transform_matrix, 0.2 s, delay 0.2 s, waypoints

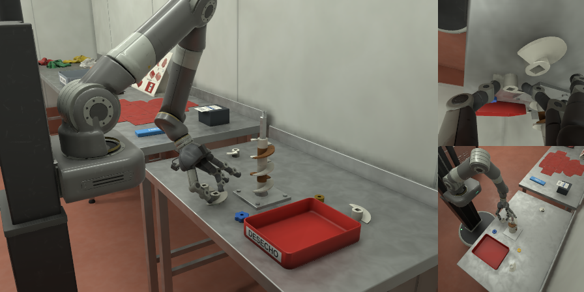R 440 87 33, 29 -50 -81, 89 45 4, 43, tips 0 -34 176, 30 118 163, 0 32 178, -30 116 165. Camera -141 -956 610, 47 82 -33, 86 -50 -1
matrix: -0.348 0.891 0.292 0.440 0.737 0.453 -0.502 0.087 -0.580 0.040 -0.814 0.033; gripper: 0.043; thumb: 0.000 -0.034 0.176; index: 0.030 0.118 0.163; middle: 0.000 0.032 0.178; ring: -0.030 0.116 0.165

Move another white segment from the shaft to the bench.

matrix: -0.348 0.891 0.292 0.438 0.737 0.453 -0.503 0.091 -0.580 0.040 -0.814 0.041; gripper: 0.044; thumb: 0.000 -0.035 0.176; index: 0.030 0.124 0.158; middle: 0.000 0.033 0.178; ring: -0.030 0.123 0.159
